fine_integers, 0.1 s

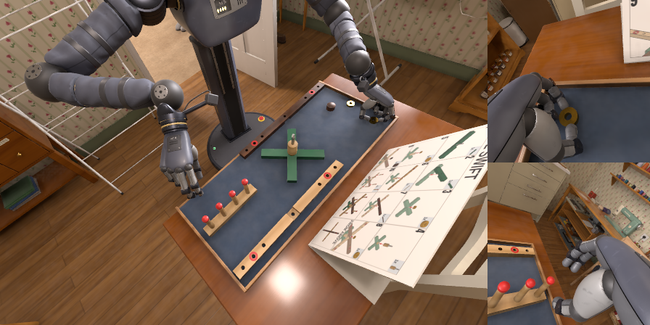R 509 -378 185, 32 -11 -94, 83 -45 33, 46, tips 15 16 124, 24 78 125, 6 77 125, -10 40 66, -21 39 60. L 581 251 4, 15 -19 -97, -77 -64 0, 13, tips 17 -27 106, 17 -65 108, 6 -44 69, -10 -40 61, -21 -40 55. Base. Camera 811 -358 659, -50 19 -85, 55 82 -14
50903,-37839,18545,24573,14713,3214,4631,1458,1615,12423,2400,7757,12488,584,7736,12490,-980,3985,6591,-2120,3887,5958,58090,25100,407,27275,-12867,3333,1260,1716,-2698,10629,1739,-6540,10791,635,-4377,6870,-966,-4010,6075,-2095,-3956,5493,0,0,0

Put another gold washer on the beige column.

50916,-37826,18538,24572,14715,3208,4635,1468,1586,12425,2399,7771,12489,581,7741,12486,-986,4009,6542,-2094,3881,5964,58101,25099,478,27274,-12868,3327,977,1719,-2775,10608,1841,-6183,10678,635,-4376,6672,-970,-4068,5915,-2081,-3963,5426,0,-1,0
